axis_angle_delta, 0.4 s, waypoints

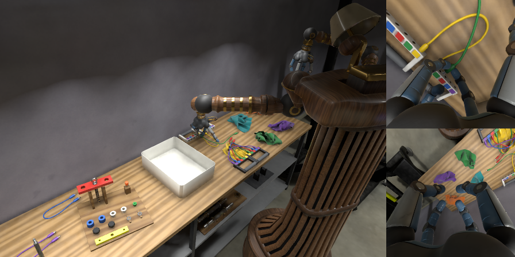R 569 -154 526, 0 0 -100, 81 58 0, 44, tips 0 -32 178, 31 0 179, 0 31 178, -32 0 179. L 643 512 52, 9 -12 -99, -81 -58 0, 163, tips 0 148 155, 13 1 178, 0 -34 132, -15 0 179. Base. Camera -901 1089 1170, 80 -26 -54, -28 -96 5

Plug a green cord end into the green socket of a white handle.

right position: 0.0 0.0 0.0; rotation: 0.96 -0.27 0.00 0.1; gripper: 4.4; thumb: 0.0 0.0 0.0; index: 0.0 0.0 0.0; middle: 0.0 0.0 0.0; ring: 0.0 0.0 0.0
left position: 1.0 0.8 0.3; rotation: -0.04 -0.03 1.00 15.2; gripper: 16.3; thumb: 0.0 0.0 0.0; index: -1.6 0.0 -1.0; middle: 0.0 0.1 0.0; ring: 1.7 0.0 -1.0
base: 0.0 0.0 0.0
